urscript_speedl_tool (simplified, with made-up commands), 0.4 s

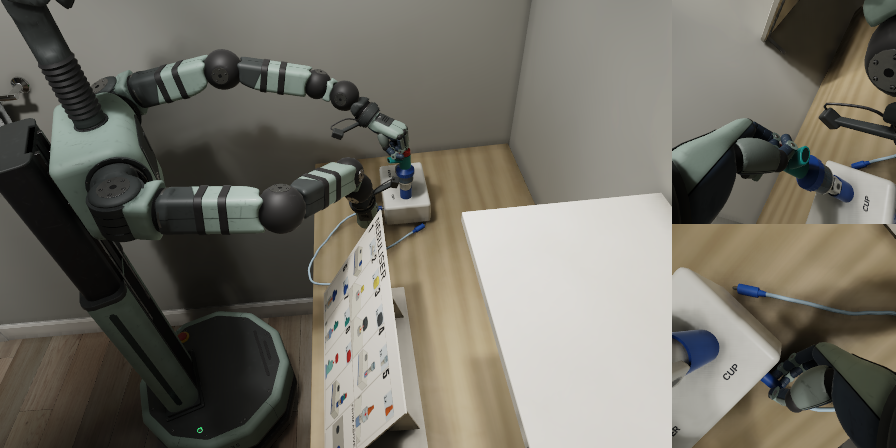R -6 920 964, 12 50 86, 0 87 -50, 7, tips 9 30 104, 19 49 105, 4 48 105, -8 36 47. L 69 756 970, 27 95 -13, -83 30 46, 0, tips 29 -55 86, 17 -35 53, 5 -34 54, -8 -32 50. Base. Camera 1755, -8 70 71, 99 12 0

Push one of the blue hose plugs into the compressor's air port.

right: speedl(in_tool([-0.001, -0.002, -0.001, 0.00, 0.00, 0.00]), a=5)
right: rq_move(255)
right: set_thumb([0.000, 0.000, 0.000])
right: set_index([0.000, 0.000, 0.000])
right: set_middle([0.000, 0.000, 0.000])
right: set_ring([0.000, 0.000, 0.000])
left: speedl(in_tool([0.000, 0.000, 0.000, 0.00, 0.00, 0.00]), a=5)
left: rq_move(255)
left: set_thumb([0.000, 0.000, 0.000])
left: set_index([0.000, 0.000, 0.000])
left: set_middle([0.000, 0.000, 0.000])
left: set_ring([0.000, 0.000, 0.000])
set_base([0.000, 0.000, 0.000])
